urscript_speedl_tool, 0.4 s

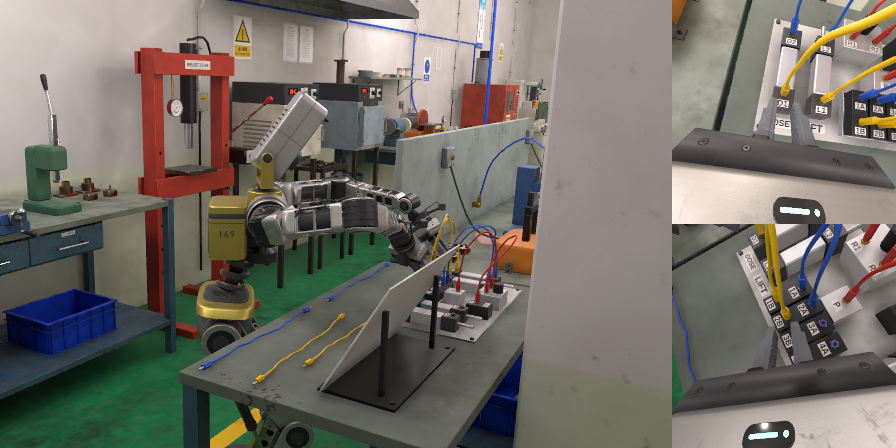R 278 574 1933, 47 74 48, 72 0 -69, 20. L 388 573 2132, 60 73 -33, -51 3 -86, 20. Base. Camera 672, 1 22 98, 100 -4 0

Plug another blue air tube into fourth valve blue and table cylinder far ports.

speedl(in_tool([-0.048, -0.049, -0.064, 0.01, -0.49, -0.08]), a=5) # right
rq_move(209) # right
speedl(in_tool([-0.053, -0.009, -0.070, -0.01, -0.40, 0.54]), a=5) # left
rq_move(209) # left
set_base([0.000, 0.000, 0.000])
